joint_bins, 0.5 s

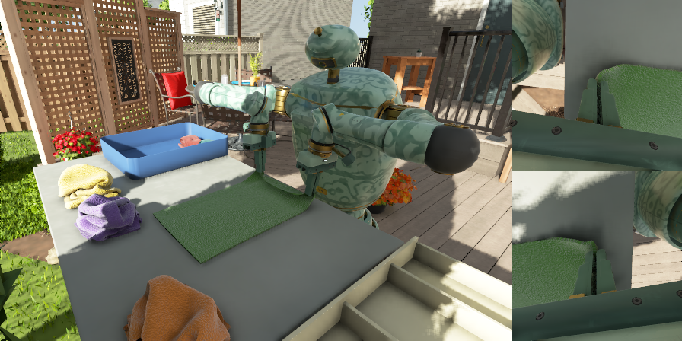R joints 116 37 -92 138 -117 97 157, 381 -93 846, 4 13 -99, -100 -8 -5, 3. L joints 116 45 -91 142 123 -98 35, 374 126 848, 5 -12 -99, 100 -6 5, 3. Torso joints 152. Base. Camera 975 620 1232, -58 -72 -39, -78 62 1

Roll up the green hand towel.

124 126 122 130 127 125 128 5 122 125 123 130 124 129 128 5 128 128 128 128
